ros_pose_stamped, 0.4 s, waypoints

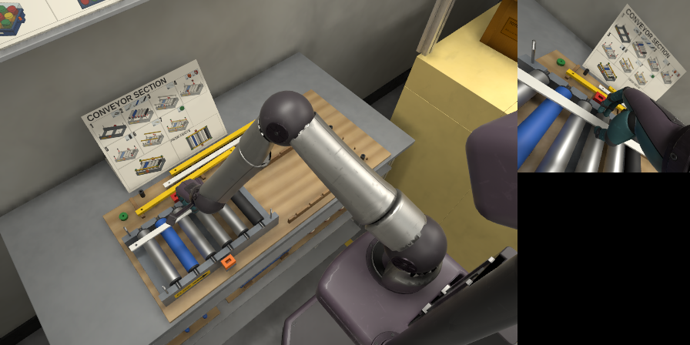R 585 251 112, 6 0 -100, 100 1 6, 26, tips 15 26 124, 24 67 125, 7 68 125, -10 40 63, -22 39 57. Base. Camera 8 420 1130, 44 -33 -83, -61 -79 -1
pose: {position: {x: 0.5847, y: 0.2512, z: 0.1122}, orientation: {x: 0.703, y: 0.710, z: 0.021, w: 0.024}}
gripper: {position: 0.0262}
thumb: {thumb_x: 0.0148, thumb_y: 0.0262, thumb_z: 0.1241}
index: {index_x: 0.0237, index_y: 0.0672, index_z: 0.1252}
middle: {middle_x: 0.0066, middle_y: 0.0676, middle_z: 0.1253}
ring: {ring_x: -0.0096, ring_y: 0.0398, ring_z: 0.0629}
little: {little_x: -0.0215, little_y: 0.0394, little_z: 0.0570}
base: {forward: 0.0000, left: 0.0000, turn_left: 0.000}

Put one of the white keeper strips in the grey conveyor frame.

pose: {position: {x: 0.5845, y: 0.2565, z: 0.1122}, orientation: {x: 0.703, y: 0.710, z: 0.021, w: 0.024}}
gripper: {position: 0.0261}
thumb: {thumb_x: 0.0149, thumb_y: 0.0269, thumb_z: 0.1240}
index: {index_x: 0.0238, index_y: 0.0672, index_z: 0.1253}
middle: {middle_x: 0.0067, middle_y: 0.0681, middle_z: 0.1254}
ring: {ring_x: -0.0096, ring_y: 0.0399, ring_z: 0.0659}
little: {little_x: -0.0215, little_y: 0.0393, little_z: 0.0595}
base: {forward: 0.0001, left: -0.0004, turn_left: 0.000}
